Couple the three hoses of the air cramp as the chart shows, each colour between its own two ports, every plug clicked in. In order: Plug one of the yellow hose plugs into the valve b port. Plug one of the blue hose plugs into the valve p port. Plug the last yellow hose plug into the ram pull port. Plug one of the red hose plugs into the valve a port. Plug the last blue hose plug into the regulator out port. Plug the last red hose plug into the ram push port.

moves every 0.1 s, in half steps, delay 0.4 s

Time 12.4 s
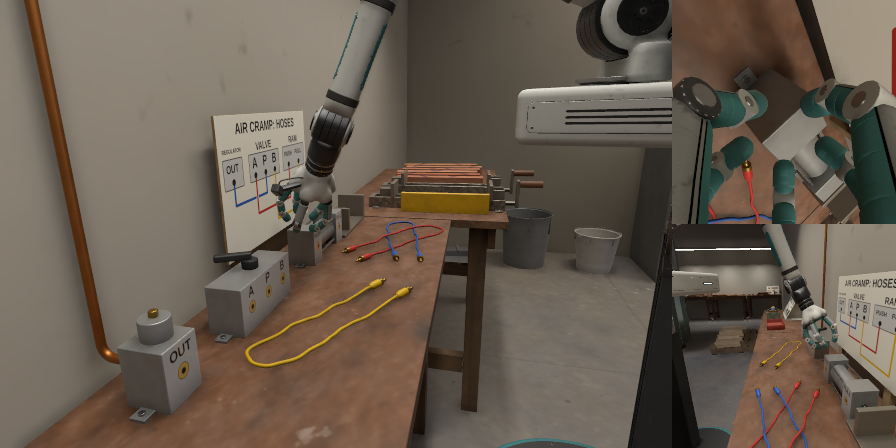C515 R478561493469584545526462589049t500467646i531490647m519526647r481526647l469490647e546419454

R515502496497536512500
R517502496499536512500
R517504494501536510500
R517504494501536510500
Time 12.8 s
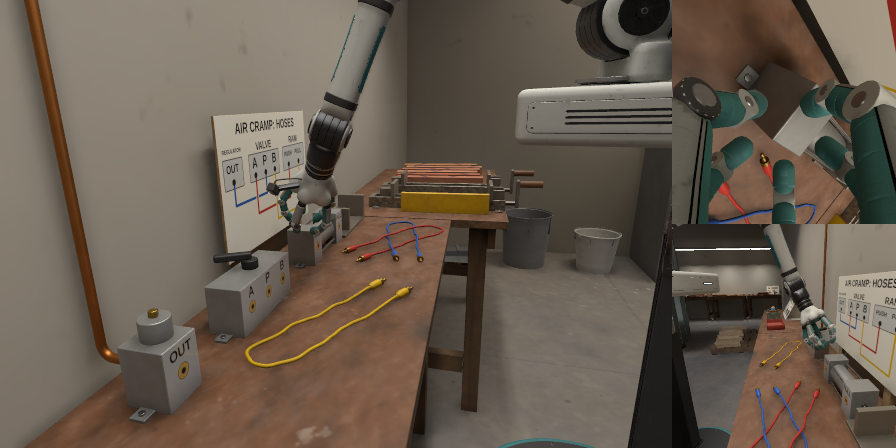C515 R480562492474582550550467580049t500467646i531490647m519526647r481526647l469490647e545420452

R517502492501536512500
R519502492501536512500
R521504490501536510500
R521504490501536510500
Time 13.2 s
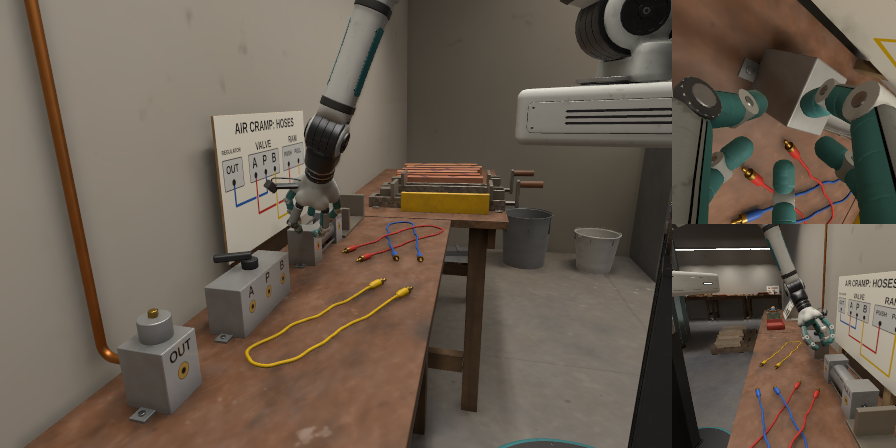C515 R483563491482581556573472563049t500467646i531490647m519526647r481526647l469490647e543422449

R522504489503536510500
R524504489503536510500
R524504487503534510500
R524504487503536510500
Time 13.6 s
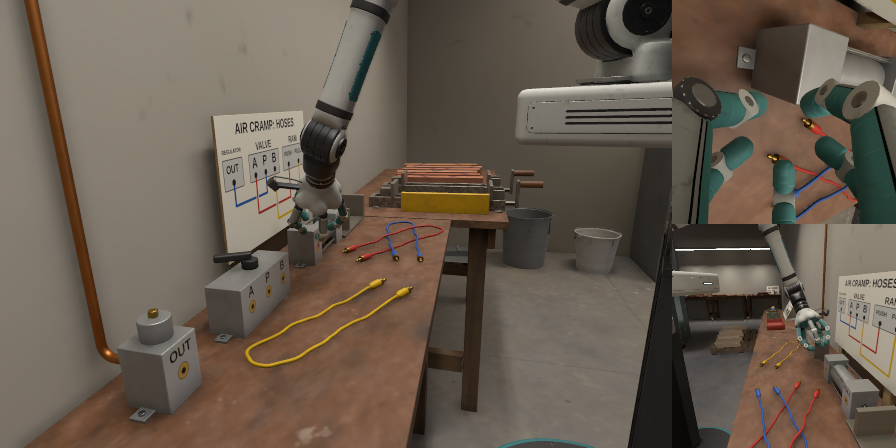C515 R487564489490579560587478544049t500467646i531490647m519526647r481526647l469490647e542424447

R524504485505536511500
R524506483505536511500
R524506481505536511500
R524506483507536511500
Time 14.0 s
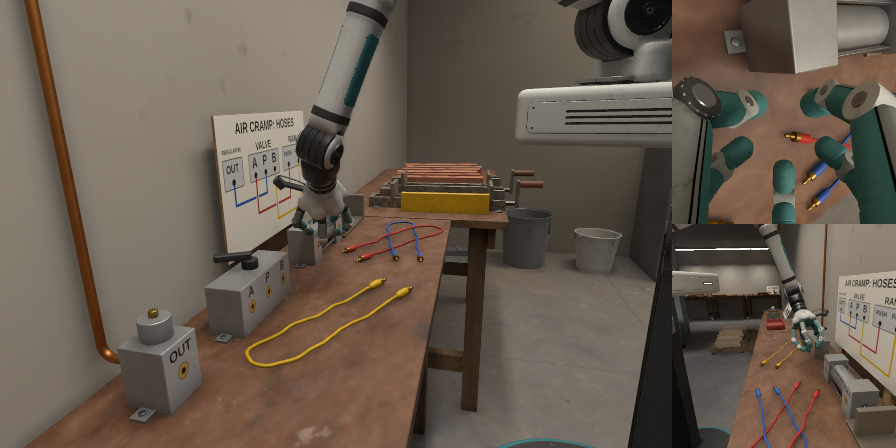C515 R492565486500578563597485518049t500467646i531490647m519526647r481526647l469490647e541426444

R524506481507536509500
R525506479507534509500
R523506477507534509500
R525506477507536509500
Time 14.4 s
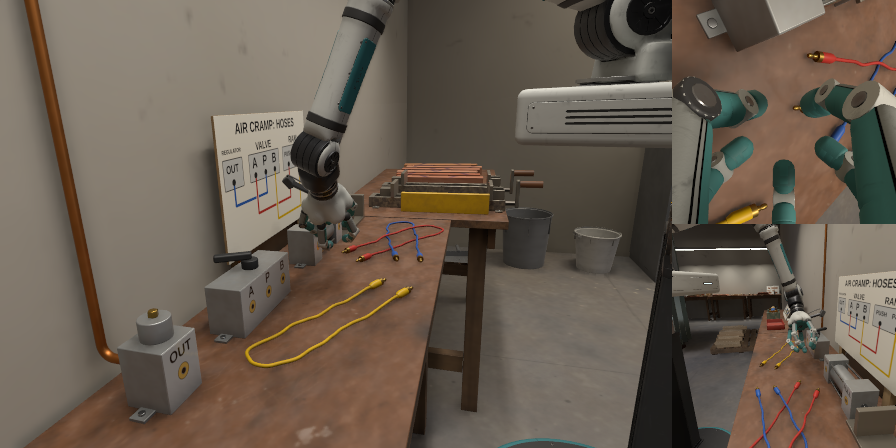C515 R497566483511576564599493490049t500467646i531490647m519526647r481526647l469490647e539429441

R523508477509536509500
R523508475509536509500
R523508475509536509500
R521510474509536507500
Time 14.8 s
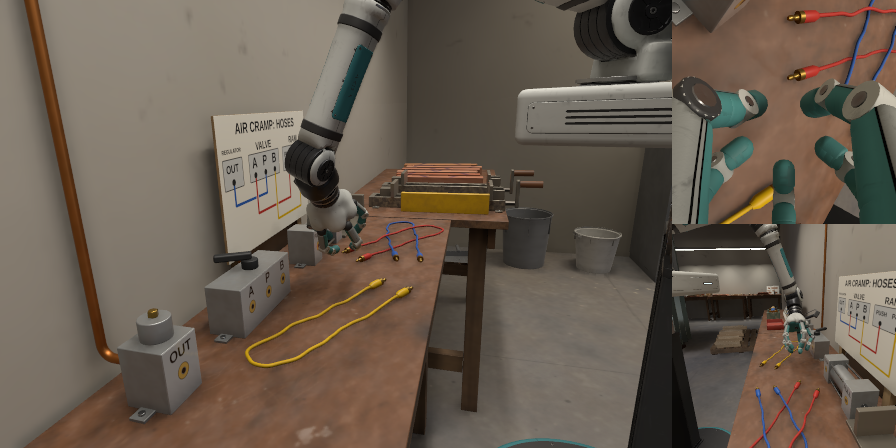C515 R503568477525573563592503461049t500467646i531490647m519526647r481526647l469490647e537433438

R519512474509534507500
R515510474509534507500
R513510475509530507500
R511510479507526505500
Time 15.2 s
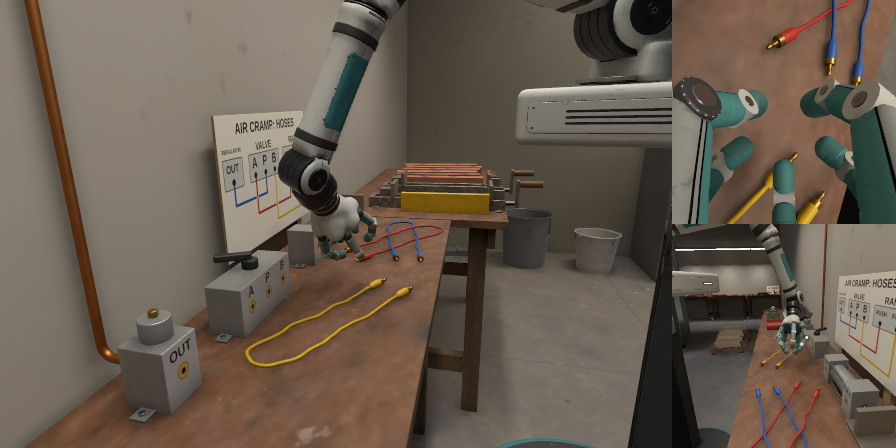C515 R508571471537571560577512438049t500467646i531490647m519526647r481526647l469490647e535438436

R508510485506520503500
R505506493504514502500
R504502497502508502500
hold
